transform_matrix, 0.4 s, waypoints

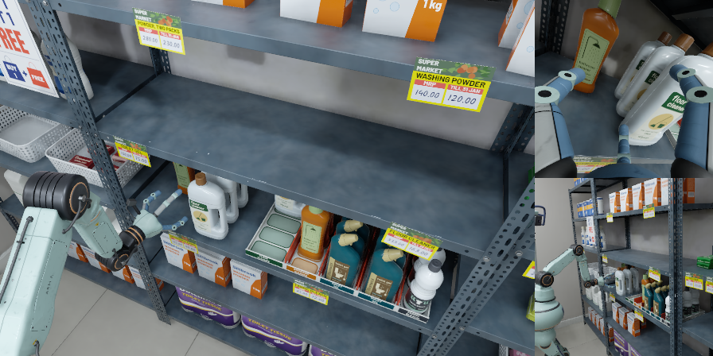R 625 93 134, 99 -15 1, -15 -99 -1, 131, tips 0 -67 146, 66 38 146, -66 38 146. Base. Camera -35 -556 1071, 66 30 -69, 42 -91 0
matrix: -0.010 -0.151 0.988 0.625 -0.013 -0.988 -0.151 0.093 1.000 -0.014 0.008 0.134; gripper: 0.131; thumb: 0.000 -0.067 0.146; index: 0.066 0.038 0.146; middle: -0.066 0.038 0.146
base: 0.000 0.000 0.000

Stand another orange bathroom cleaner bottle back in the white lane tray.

matrix: -0.005 -0.143 0.990 0.696 -0.020 -0.989 -0.143 0.153 1.000 -0.021 0.002 0.130; index: 0.066 0.039 0.146
